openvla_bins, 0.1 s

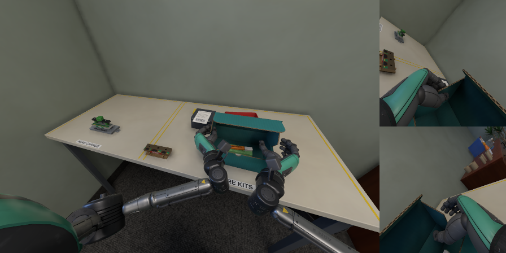R 297 58 451, 10 -53 84, 99 -7 -16, 55, tips 15 12 125, 21 82 125, 5 82 125, -12 82 122, -27 85 109. L 93 9 525, 50 -48 72, 86 35 -37, 0, tips 17 -40 124, 23 -53 126, 4 -53 125, -12 -57 120, -28 -50 109. Base. Head 19 30. Camera 1288, -5 -79 -62

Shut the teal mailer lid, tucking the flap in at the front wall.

126 131 120 122 127 124 147 128 128 128 128 128 128 128 128 128 128 128 128 128 128 128 128 128 128 128 128 128 0 128 128 128 128 128 128 128 128 128 128 128 128 128 128 128 128 128 128 128 128
